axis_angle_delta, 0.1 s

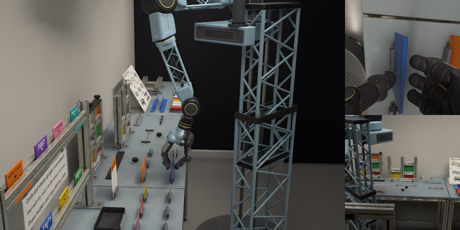R 66 467 858, 19 19 -96, 70 67 27, 18, tips 0 -22 176, 30 19 178, 0 20 178, -30 19 178. Base. Camera -1246 1717 1621, 70 -66 -28, -69 -73 1

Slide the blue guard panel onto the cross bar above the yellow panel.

position: 0.1 0.0 -1.0; rotation: -0.57 -0.13 -0.81 0.2; gripper: 1.1; thumb: 0.0 0.5 0.0; index: 0.0 -0.4 0.0; middle: 0.0 -0.5 0.0; ring: 0.0 -0.5 0.0
base: 0.0 0.0 0.0
